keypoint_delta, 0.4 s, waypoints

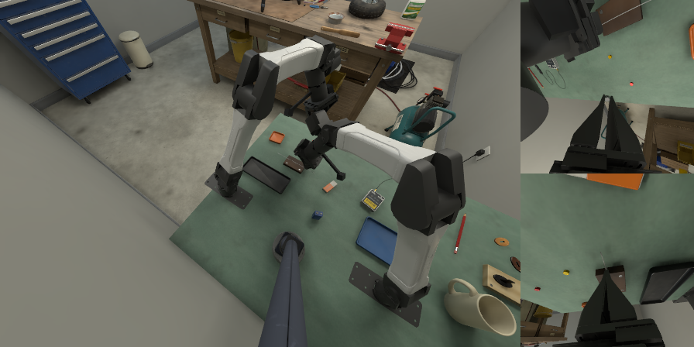R 191 605 372, -29 93 21, -55 1 -83, 0. L 209 489 491, 42 87 -25, -33 40 85, 9. Camera 628, 0 87 49, 100 0 0

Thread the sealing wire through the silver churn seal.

R504479487500494520501497519 L500500500502497497499502505
